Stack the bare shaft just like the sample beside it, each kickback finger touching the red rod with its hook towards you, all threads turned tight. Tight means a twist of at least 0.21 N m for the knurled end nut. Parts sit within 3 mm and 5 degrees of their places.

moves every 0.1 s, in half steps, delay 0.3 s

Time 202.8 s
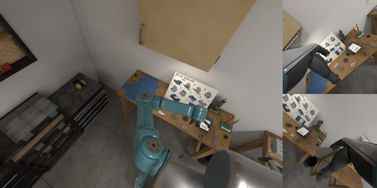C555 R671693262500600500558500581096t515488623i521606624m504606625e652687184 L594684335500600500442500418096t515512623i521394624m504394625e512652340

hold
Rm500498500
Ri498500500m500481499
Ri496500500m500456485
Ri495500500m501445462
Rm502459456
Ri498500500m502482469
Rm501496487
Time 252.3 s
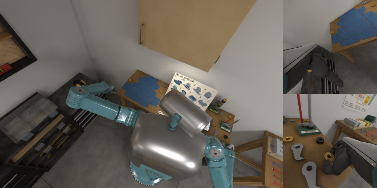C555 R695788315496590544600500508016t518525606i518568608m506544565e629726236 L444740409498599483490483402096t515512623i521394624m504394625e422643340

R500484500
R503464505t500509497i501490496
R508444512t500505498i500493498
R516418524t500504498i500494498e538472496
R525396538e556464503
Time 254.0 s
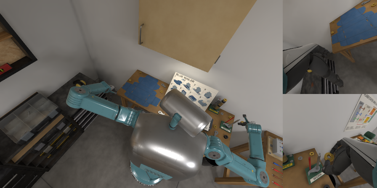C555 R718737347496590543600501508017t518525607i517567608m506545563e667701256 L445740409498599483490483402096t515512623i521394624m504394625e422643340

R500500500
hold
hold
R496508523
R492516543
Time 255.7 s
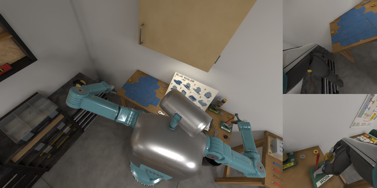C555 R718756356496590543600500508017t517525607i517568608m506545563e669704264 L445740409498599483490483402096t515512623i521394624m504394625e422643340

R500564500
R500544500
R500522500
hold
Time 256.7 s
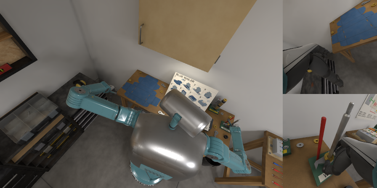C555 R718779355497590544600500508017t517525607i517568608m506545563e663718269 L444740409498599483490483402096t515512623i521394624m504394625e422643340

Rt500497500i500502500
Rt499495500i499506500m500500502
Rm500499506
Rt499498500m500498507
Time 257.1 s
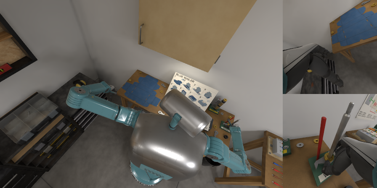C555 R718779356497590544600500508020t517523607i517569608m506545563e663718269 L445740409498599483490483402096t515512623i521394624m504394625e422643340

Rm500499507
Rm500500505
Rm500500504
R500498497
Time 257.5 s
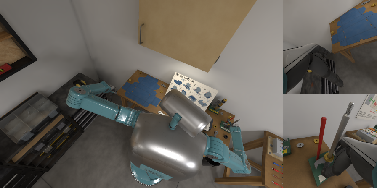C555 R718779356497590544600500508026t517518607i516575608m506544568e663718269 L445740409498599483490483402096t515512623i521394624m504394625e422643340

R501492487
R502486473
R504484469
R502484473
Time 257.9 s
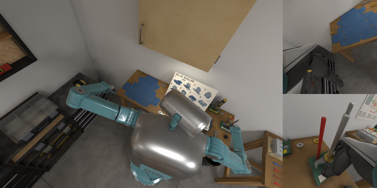C555 R718778355497590543600500508026t516518607i516575608m506543574e663718269 L445740409498599483490483402096t515512623i521394624m504394625e422643340

R500490484
hold
hold
hold
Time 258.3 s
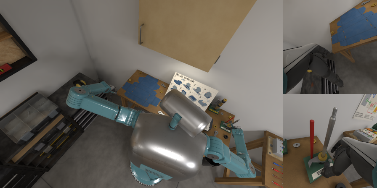C555 R719775350497590544600500508026t516518607i516575608m506543574e664713263 L445740409498599483490483402096t515512623i521394624m504394625e422643340

Re494508500
Re480528501
Re469546505
Re462554510
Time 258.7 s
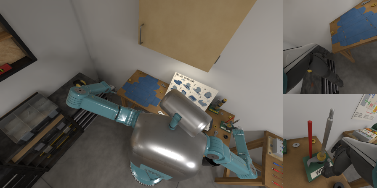C555 R719775349497590544600500508026t516518607i516575608m506543574e664713263 L445740409498599483490483402096t515512623i521394624m504394625e422643340

Re461554514
Re459552520
R500500500e469538518
hold
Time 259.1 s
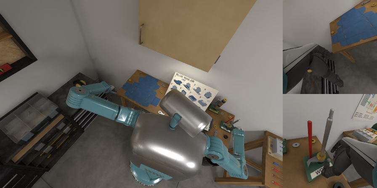C555 R719775349496590543600500508026t516518607i516575608m506543574e658721264 L444740409498599483490483402096t515512623i521394624m504394625e422643340

hold
hold
R484492494500486500500
R465484485500472500500
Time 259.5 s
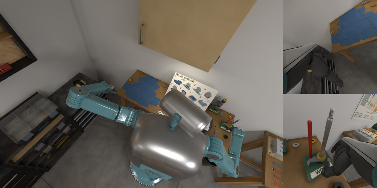C555 R719775349497590543600500508026t516518607i516575608m506543574e652729267 L444740409498599483490483402096t515512623i521394624m504394625e422643340

R445478478500458500500
R429474475502448501500
R420470476502444501500
R416470480502442501500
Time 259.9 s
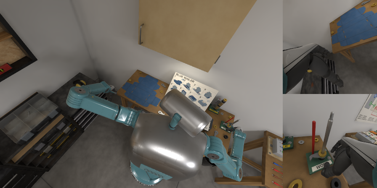C555 R714773347491590542598500522026t516518607i516575608m506543574e653726262 L445740409498599483490483402096t515512623i521394624m504394625e422643340

R411472483500442503500
R408474486500442503500
R402478491500440503500
R398480496502440501500
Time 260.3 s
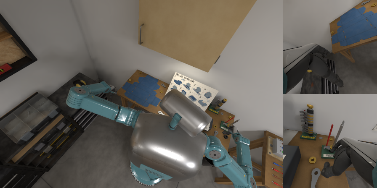C555 R696767341475590536580499559026t516518607i516575608m506543574e656713247 L444740409498599483490483402096t515512623i521394624m504394625e422643340

R394482500502442501500
R390484507500442503500
R385490514499442502500
R382494522499442502500
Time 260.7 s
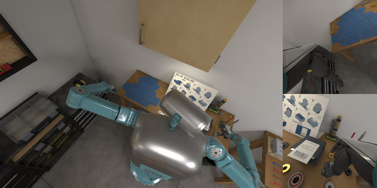C555 R674762339462590522548499588026t516518607i516575608m506543574e657704241 L445740409498599483490483402096t515512623i521394624m504394625e422643340

R382498529500444503500
R386500533500448503500
R398504535499454502500e527520569
R409508537500460500500e499566565
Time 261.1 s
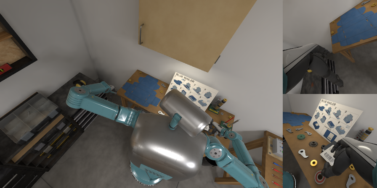C555 R649760342456590504508500600026t516518607i516575608m506543574e661702245 L444740409498599483490483402096t515512623i521394624m504394625e422643340

R409510543502462501500e479592569
R403514553500462503500
R397518564500460500500
R397522569500462500500
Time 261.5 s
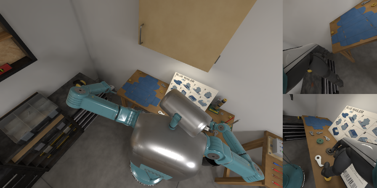C555 R627761349457589489475500597026t516518607i516575608m506543574e666707260 L445740409498599483490483402096t515512623i521394624m504394625e422643340

R402526573500464500500
R406528577502466501500
R411528581502470501500
R416530584500474500500
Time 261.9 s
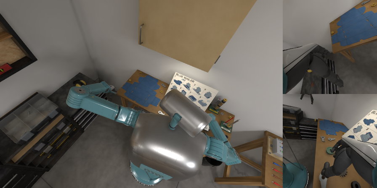C555 R606766362461589476448500585026t516518607i516575608m506543574e658726282 L444740409498599483490483402096t515512623i521394624m504394625e422643340

R422532589501476498500
R433532592503478500500
R446528586503482500500
R465520570501488498500
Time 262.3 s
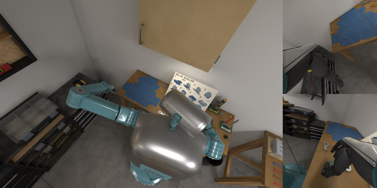C555 R587772380467589467430500572026t516518607i516575608m506543574e644733309 L445740409498599483490483402096t515512623i521394624m504394625e422643340

R482512551501494498500
R493506529
R499502513
R500500506
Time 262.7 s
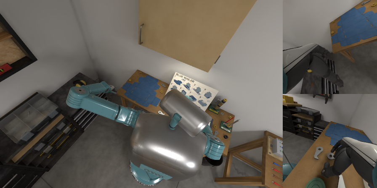C555 R577778396472589464421500562026t516518607i516575608m506543574e628729331 L444740409498599483490483402096t515512623i521394624m504394625e422643340

hold
R500500500500500500500
hold
hold
R488516505
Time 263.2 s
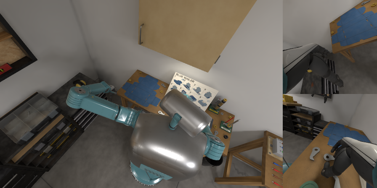C555 R576778399472589464421500562026t516518607i516575608m506543574e625727335 L444740409498599483490483402096t515512623i521394624m504394625e422643340

R477532512
R474540512
R478538510
R488534505
R497526503
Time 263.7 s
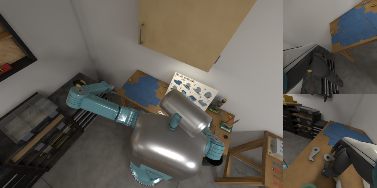C555 R574781400472589464421500562026t516518607i516575608m506543574e622727337 L445740409498599483490483402096t515512623i521394624m504394625e422643340

R502514501
Ri500501500
Rt499500500
R501508498500500500500
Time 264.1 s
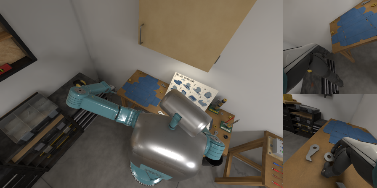C555 R571788402472589464421500562026t517518607i516575608m506543574e616726340 L445740409498599483490483402096t515512623i521394624m504394625e422643340

Rt498500500
R501506498
Rt499503500i500498501
Rt499505500i500496501
R501504498i500495500
Ri500495500
Ri500495500
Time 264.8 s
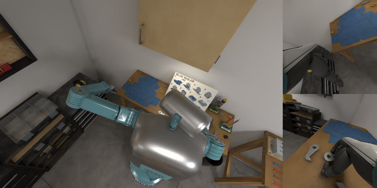C555 R571788402472589464421500562026t518518606i517575607m506543574e616726340 L444740409498599483490483402096t515512623i521394624m504394625e422643340

Ri500495500
Rt499499500i500499500
Rt500505499i501496498m500500499
Rt500511497i502491496m500500497
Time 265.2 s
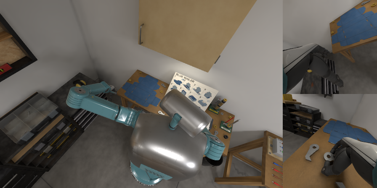C555 R571788402472589464421500562019t518522606i517569607m506543574e616726340 L445740409498599483490483402096t515512623i521394624m504394625e422643340

Rt500515496i502488494
Rm500500497
Rt500515495i502485494m500500497
Rm500500497
Rm500500497
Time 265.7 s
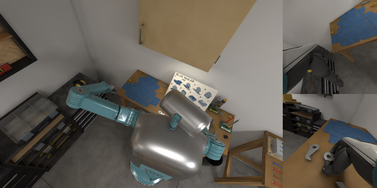C555 R571789402472589464421500562017t518524606i518567607m506543571e616726340 L445740409498599483490483402096t515512623i521394624m504394625e422643340

Ri503485493m500500497
hold
R498496499m500500497
R501486498500502500500
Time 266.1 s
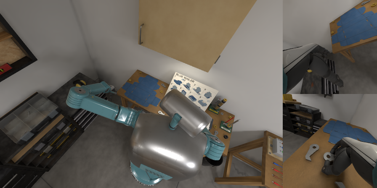C555 R571788402472589464421500562016t518524607i517567608m506543567e616726340 L445740409498599483490483402096t515512623i521394624m504394625e422643340

R514470493500512500500t500513495i502486494m500501498e543514472
R529458488500524500500t500509496i501490496m500501498
R552446477500538500500t500507497i501492497
R572436470500550500500t500509496i502490495m500501499
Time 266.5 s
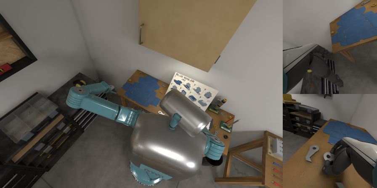C555 R571786402471589465422500563016t518524607i518567608m506543564e617726339 L444740409498599483490483402096t515512623i521394624m504394625e422643340

R585436463502556501500t500511496i502488495
R592438461502558501500t501512495i503487494
R598444461500558500500t501514494i503485493
R598448461500558500500t501515494
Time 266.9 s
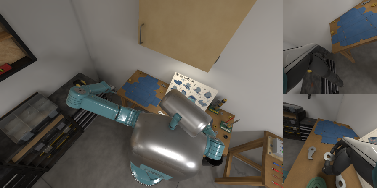C555 R584774397463590476446500584017t517524607i517567608m506545562e634731324 L445740409498599483490483402096t515512623i521394624m504394625e422643340

R599454459500558500500i502485492
R601456458499558502500
R602460459497560500500
R602462459498560499500
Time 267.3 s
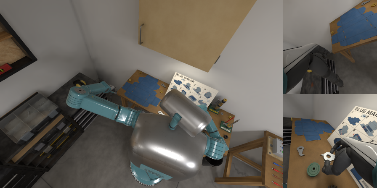C555 R605763389456590495487499599017t518525607i518567608m506545562e650731302 L445740409498599483490483402096t515512623i521394624m504394625e422643340

R602464459498558499500
R603466458498558499500e510482434
R605470459498560499500e503486442
R605472459498560499500
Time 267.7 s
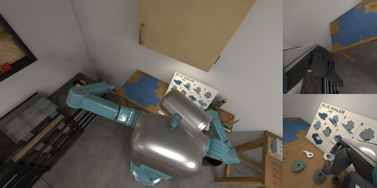C555 R627754381459590514531500595017t517524607i517567608m506545562e658727283 L445740409498599483490483402096t515512623i521394624m504394625e422643340

R608472459498560499500
R608474459498560499500
R608478459497560500500
R608480459497560500500
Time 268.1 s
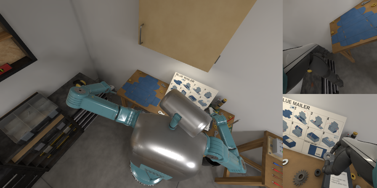C555 R650747372469590530568499573017t517525607i517567608m506545562e659722270 L445740409498599483490483402096t515512623i521394624m504394625e422643340

R608482459497560500500
R608482459497562500500
R608484459497562500500e508496515
R609488457497560500500e511494520
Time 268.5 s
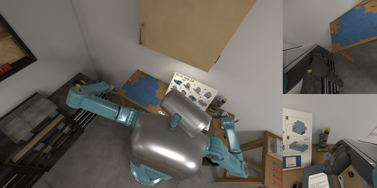C555 R674741364484590540593500537017t517525607i517567608m506545562e659721265 L445740409498599483490483402096t515512623i521394624m504394625e422643340

R609490460497560500500e513494527
R602492462497558500500e515494534
R586496469497546500500e513492530
R562500477497534500500
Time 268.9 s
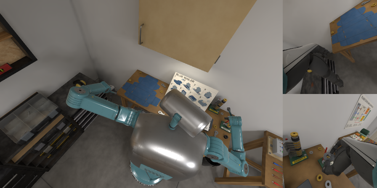C555 R698738355503591542600500493017t517525607i517567608m506545562e660720267 L445740409498599483490483402096t515512623i521394624m504394625e422643340

R537502485497522500500
R519502493498512499500
hold
hold
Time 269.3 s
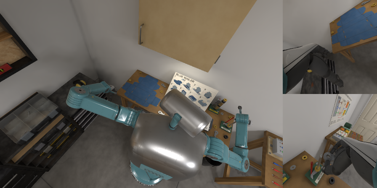C555 R715736349515591538593500463017t517525607i517567608m506545562e663719273 L445740409498599483490483402096t515512623i521394624m504394625e422643340

hold
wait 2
R506506521
R512514537500500503500
R511522533
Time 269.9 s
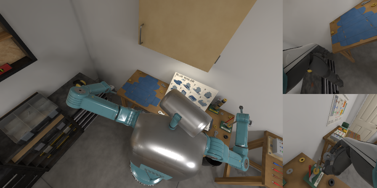C555 R716736348517591537592499460017t517525607i517567608m506545562e663719275 L445740409498599483490483402096t515512623i521394624m504394625e422643340

R505526518
R500528506
R499526502
R500526500
